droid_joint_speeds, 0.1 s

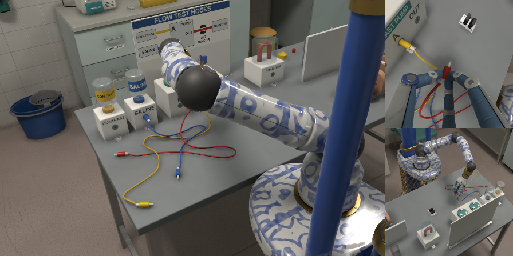R joints -65 63 -79 91 34 70 165, 536 51 109, 1 -49 -87, -100 -3 0, 6, tips 0 -22 145, 7 1 148, -3 2 145. Torso joints 501. Base. Camera -355 570 720, 74 -37 -57, -48 -87 -6

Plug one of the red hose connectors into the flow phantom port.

[0.39, 0.05, 0.07, 0.19, 0.07, -0.29, -0.15, 0.76, 0.000, 0.029, -0.020, -0.029, -0.020, -0.050, 0.020, -0.010, -0.049, 0.000, 0.000, 0.000, 0.00]
